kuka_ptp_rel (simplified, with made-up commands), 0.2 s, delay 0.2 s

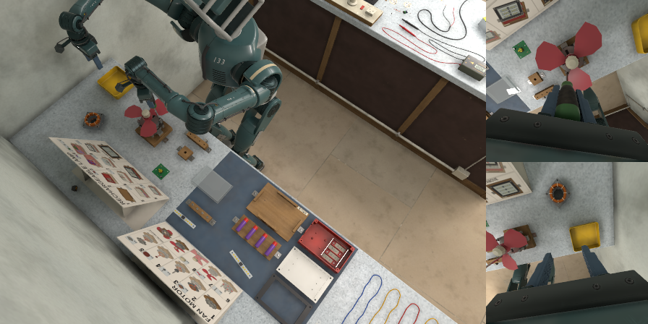R joints 131 53 -119 90 -66 95 22, 471 -323 295, 1 0 -100, 18 -98 0, 56. L joints 110 6 -91 91 110 -91 52, 390 -52 248, 0 0 -100, -53 -85 0, 29. Torso joints 366. Base. Camera 599 780 1422, -25 -31 -92, -77 64 0

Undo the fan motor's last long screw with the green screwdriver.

L: PTP_REL {A1 2.11, A2 0.12, A3 -2.42, A4 0.21, A5 2.31, A6 2.28, A7 24.37}
L: GRIP(1.0)
